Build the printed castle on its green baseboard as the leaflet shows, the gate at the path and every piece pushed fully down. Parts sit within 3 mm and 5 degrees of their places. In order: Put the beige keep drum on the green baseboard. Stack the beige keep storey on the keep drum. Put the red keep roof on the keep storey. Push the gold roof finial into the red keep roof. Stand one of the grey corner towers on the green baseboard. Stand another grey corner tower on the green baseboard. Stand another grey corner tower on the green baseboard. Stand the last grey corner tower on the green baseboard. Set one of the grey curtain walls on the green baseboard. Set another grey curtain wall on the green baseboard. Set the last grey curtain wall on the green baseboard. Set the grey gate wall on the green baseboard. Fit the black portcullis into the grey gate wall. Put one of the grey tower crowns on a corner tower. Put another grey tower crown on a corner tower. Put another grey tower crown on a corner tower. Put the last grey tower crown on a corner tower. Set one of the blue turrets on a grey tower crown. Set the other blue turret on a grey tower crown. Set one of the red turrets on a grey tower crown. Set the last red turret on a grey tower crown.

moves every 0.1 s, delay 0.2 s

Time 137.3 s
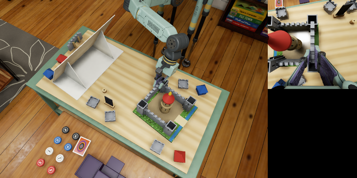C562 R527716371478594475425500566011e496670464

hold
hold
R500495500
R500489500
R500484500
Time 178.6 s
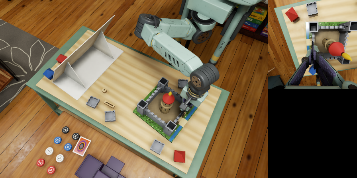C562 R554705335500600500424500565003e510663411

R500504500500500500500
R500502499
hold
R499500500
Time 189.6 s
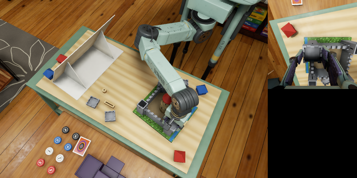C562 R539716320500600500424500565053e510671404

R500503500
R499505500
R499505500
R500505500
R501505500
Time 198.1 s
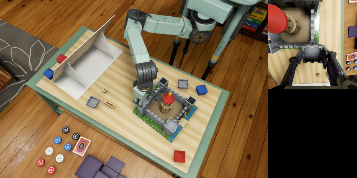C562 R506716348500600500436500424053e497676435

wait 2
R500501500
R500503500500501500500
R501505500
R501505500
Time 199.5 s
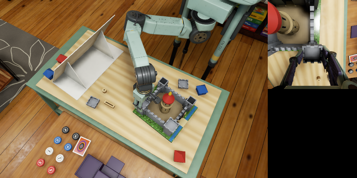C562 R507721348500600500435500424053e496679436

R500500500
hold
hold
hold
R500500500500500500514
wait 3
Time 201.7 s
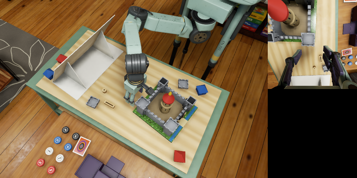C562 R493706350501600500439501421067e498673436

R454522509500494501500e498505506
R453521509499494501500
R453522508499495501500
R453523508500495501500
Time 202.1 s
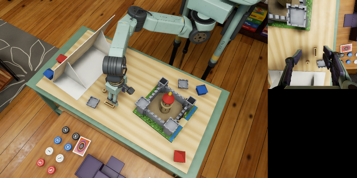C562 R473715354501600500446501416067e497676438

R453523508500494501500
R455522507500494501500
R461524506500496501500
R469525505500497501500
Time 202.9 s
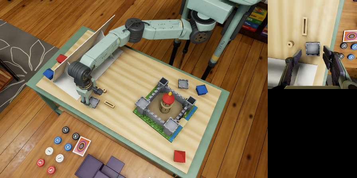C562 R441734360501600500457501410067e496687431

hold
R500501500
hold
hold
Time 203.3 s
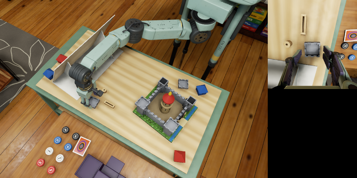C562 R441736360499600500457500410067e495687431

R500503500499500499500
R500507500
R500513500
R500517500
R500514501
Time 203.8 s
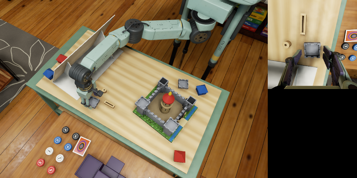C562 R441739360500600499458500409067e495689431

R500509501
R500504500
hold
R500500500500500500475
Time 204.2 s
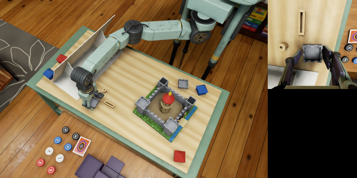C562 R441743360500600499457500410067e495691432

hold
hold
hold
hold
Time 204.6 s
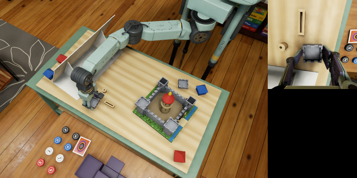C562 R441743360500600499457500410057e495691432

hold
hold
hold
hold
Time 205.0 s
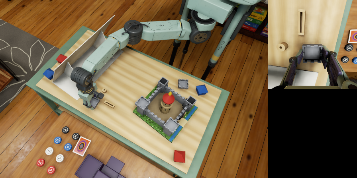C562 R441743360500600499457500410053e495691432

hold
R500493500
R501484500
R507474500500501500500
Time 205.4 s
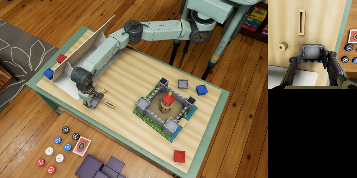C562 R441742360500600500457500410053e495691432

R516469500500503500500
R529471500500506500500
R541475500500508500500
R547477501501509499500
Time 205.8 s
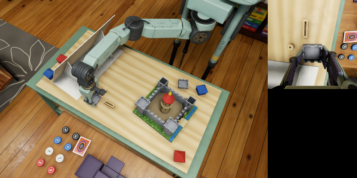C562 R448730360499600499453499412053e495684436

R550477501501510499500
R547480500500510499500
R542482500500509499500
R529487501500506498500
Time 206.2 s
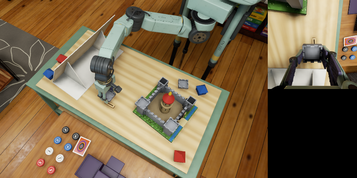C562 R469720360498600500441499420053e496678445

R517492500500504498500
R508497500
R504499499
hold
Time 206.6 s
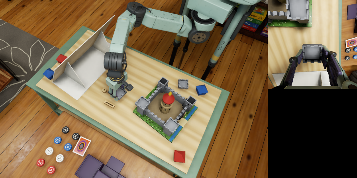C562 R478716360500600500436500424053e497675446

hold
R500500500
hold
B499499500
B493494500
B483485500
B473477500
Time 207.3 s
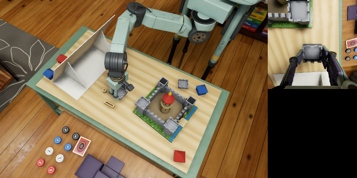C562 R479716360500600500436500424053e497675448

B468473500
B472476500
B481484500
hold
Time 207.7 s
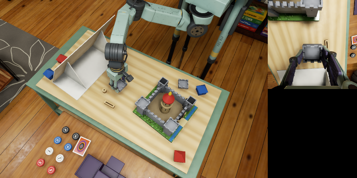C562 R478716376500600499435500424053e496675464

hold
hold
hold
hold
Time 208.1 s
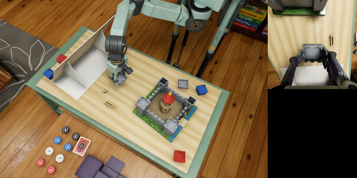C562 R478716380500600500436500424053e496675466

hold
hold
R506499500
R513497500
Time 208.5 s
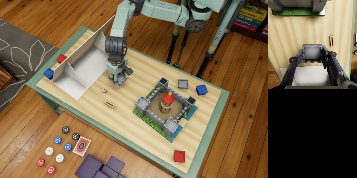C562 R478716380500600500436500424053e496675466

R524493500
R535491501
R543490501
R546489501
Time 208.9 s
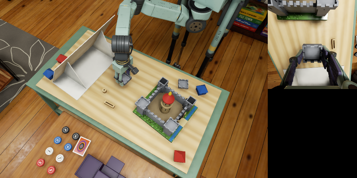C562 R488714380500600499436499424053e496673468

R548488500
R548488500
R549488501
R548490501
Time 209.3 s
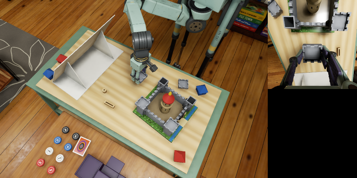C562 R509709380499600499436499424053e498668468

R545495500
R539503500
R530514500
R521523500
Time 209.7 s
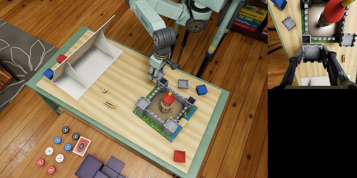C562 R528707380499600500435499424053e500664464

R511521500
R504514500
R501507500
R500504500
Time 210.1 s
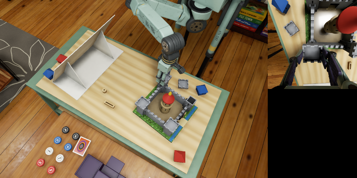C562 R534715380500600500436500424053e499666463

hold
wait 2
R499501500
R499503501
R500505501
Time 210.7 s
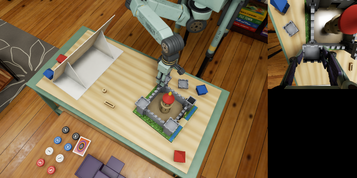C562 R534716380500600500436500424053e499667463

R500505500
R500505500
R500505500
R500506500
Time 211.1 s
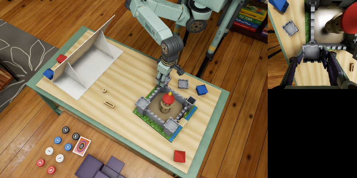C562 R534718380500600500435500424053e498668463

R500506500
R500504500
R500502500
hold
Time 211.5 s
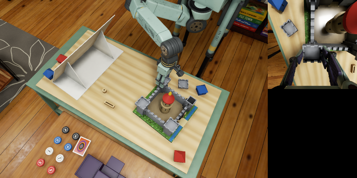C562 R534721380500600499436500424053e498669463

hold
R500500500
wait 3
R500500500500500500514
hold
hold
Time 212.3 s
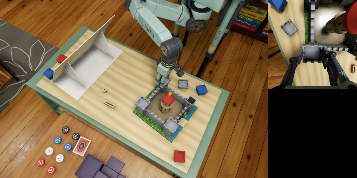C562 R534721380500600500436500424054e498669463

hold
hold
hold
R500494500
R500487500
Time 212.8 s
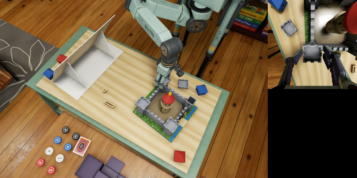C562 R534721380500600500436500424067e498669463

R502475500500499500500
R507467501500497500500
R517470504501491500500
R526479507501486500500
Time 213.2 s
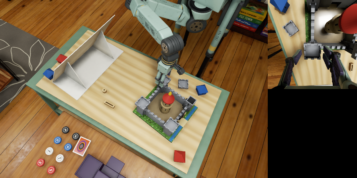C562 R535712380500600499436500423067e500665463

R531494507500483500500
R532510508500482500500
R532521508501482500500
R532528508501482500500
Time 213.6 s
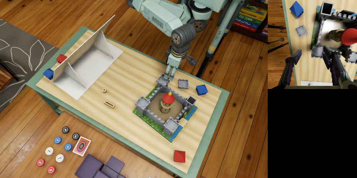C562 R546706383500600499455499411067e501664459

R528534507500484499500
R524538506500487499500
R519540505500490500500
R515540504500492500500
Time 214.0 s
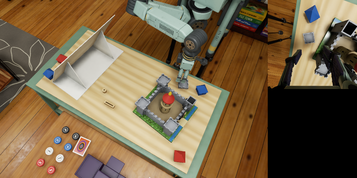C562 R559720386500600500479500402067e499670452

R508528502500495499500
R504515501
R502507501
R501504500
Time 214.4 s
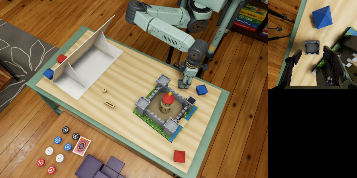C562 R565734388500600501489501401067e498675448

hold
R500501500500499500500
R500500500
hold
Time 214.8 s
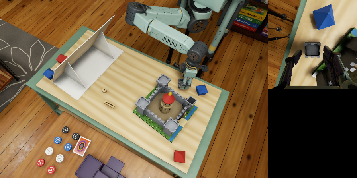C562 R565736388500600501489501401067e498675448

hold
R499503500499500500500
R499507500
R499512500
R500515500
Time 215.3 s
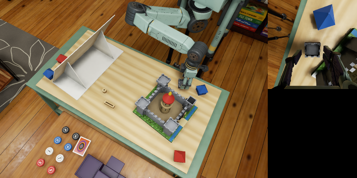C562 R565737388500600500490500400067e497676448

R500513500
R500508500
R500504500
hold
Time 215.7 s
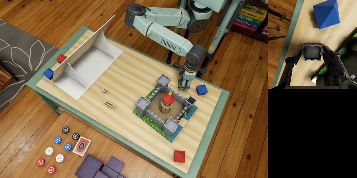C562 R565742388500600500490500400067e497678448

hold
R500500500500500500475
hold
hold
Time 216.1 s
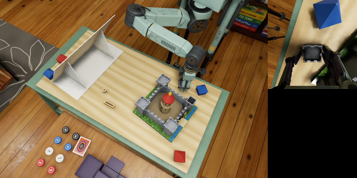C562 R565743388500600500490500400066e497679448

hold
hold
hold
hold
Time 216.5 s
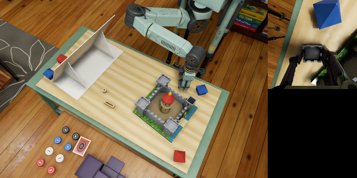C562 R565743388500600500490500400054e497679448

hold
hold
hold
R500494500
R500486499
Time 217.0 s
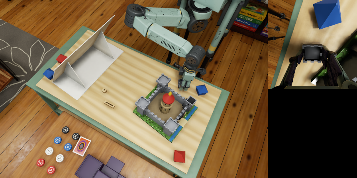C562 R565743388500600500490500400053e497679448

R500475495500503500500
R500465489500505500500
R501459483500508501500
R501456478500511500500
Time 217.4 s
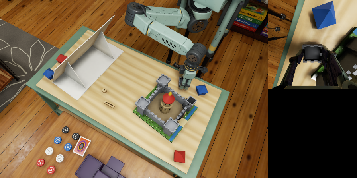C562 R565735386500600499487500401053e499674447

R501458472500514500500e512485480
R501462467500516500500e513492472
R502467465500517500500e516488473
R502471464500517500500
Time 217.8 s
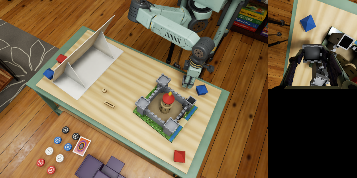C562 R565716376500600500470500405053e504667439

R502484466500517500500
R501498466499517500500e512500476
R501514471499514500500e505516476
R501524478500511500500e502519480
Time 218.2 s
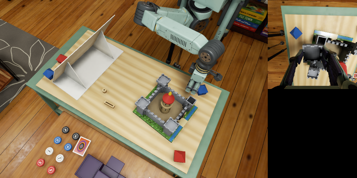C562 R566706360500600501446501416053e511662428

R500523489
R500515497499502500500
R500508500
R500504500
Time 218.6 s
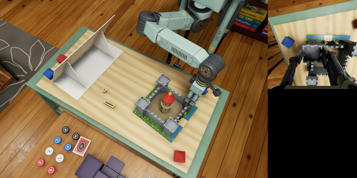C562 R566714352500600501435501424053e511668423

R500502500
R500501500
hold
hold
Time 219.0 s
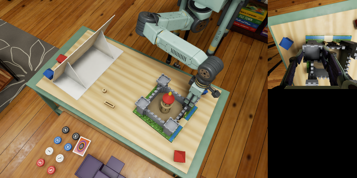C562 R566716352500600500435500424053e511669423

hold
R500501500500500501500
R500503501
R500504502
R500505501
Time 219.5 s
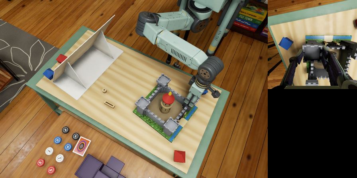C562 R566717353500600500435500424053e511669423

R500506500
R500506500
R500505500
R500505500
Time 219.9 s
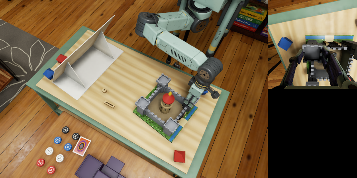C562 R566719353500600500435500424053e510670423

R500504500
hold
hold
R500500500
hold
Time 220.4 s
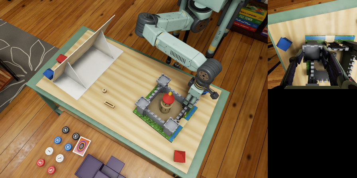C562 R566720353500600500435500424053e510670423

hold
hold
R500500500500500500514
hold
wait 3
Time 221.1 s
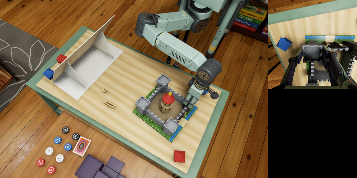C562 R566720353500600500435500424063e510670423

hold
R500495500
R500488500
R501477501500501500500
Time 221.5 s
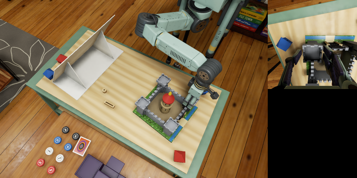C562 R566720353500600500435500424067e510670423

R504468504500503500500
R510469511501508500500
R515478517501513500497
R518491521500516500500e500497502
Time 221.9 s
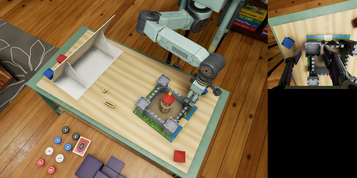C562 R568709354500600500432500426067e513664424

R520503523500517500500e497505500
R521514523500517500500e498502502
R521521523500518500500e497507500
R521524524500518500500e496513496
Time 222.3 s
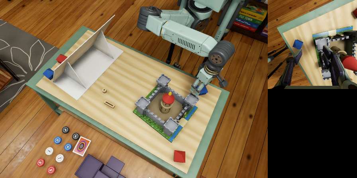C562 R576707363500600500417500445064e512663425

R520524522501517499500e497508497
R518525520501515499500e498508496
R516526518500513499500e497517492
R510520511500508499500e498517492
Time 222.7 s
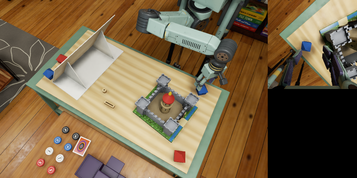C562 R585717373499600500405500469064e511667424

R504513505500504500500e499509496
R501507501
R500504500
hold
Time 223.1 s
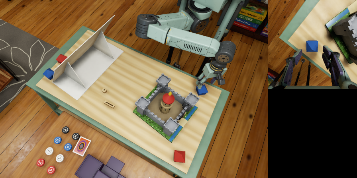C562 R589725378500600500402500479064e510671422

hold
hold
R501503500
R501508500500500499500
R500516500
